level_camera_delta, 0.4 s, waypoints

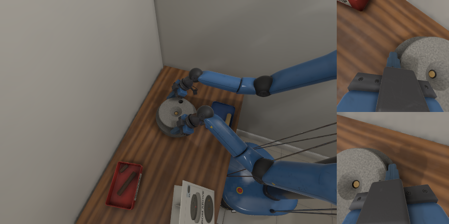R -52 783 544, -66 74 -10, -15 -1 99, 0. L -30 787 324, -66 75 -6, -8 1 100, 0. Base. Camera 861, -7 87 49, 100 8 0

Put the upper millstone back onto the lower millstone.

R501498485497500500500 L502495510503498501501 B500500500
